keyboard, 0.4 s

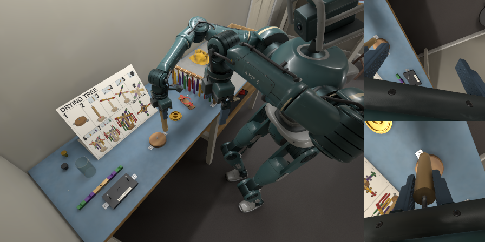R -106 678 617, 0 100 0, 52 0 -86, 27. L 92 453 438, 0 100 0, 27 0 -96, 110. Base. Camera 851, -2 76 65, 100 3 0

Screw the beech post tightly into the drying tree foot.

R> a40 f4 s21 e3 x26
